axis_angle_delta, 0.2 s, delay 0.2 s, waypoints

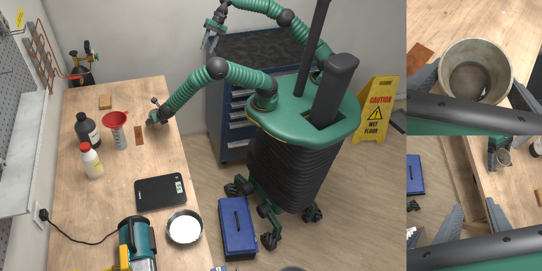R 435 307 319, -19 54 -82, 33 82 47, 40. L 367 655 37, 64 2 -77, 3 -100 0, 101. Base. Camera -807 1045 1211, 59 -34 -73, -50 -87 0

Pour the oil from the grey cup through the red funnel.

right position: 0.0 0.0 0.0; rotation: 0.39 0.91 0.16 0.9
left position: 0.1 0.0 0.0; rotation: 0.98 -0.20 0.05 0.5; gripper: 7.3
base: 0.0 0.1 0.0
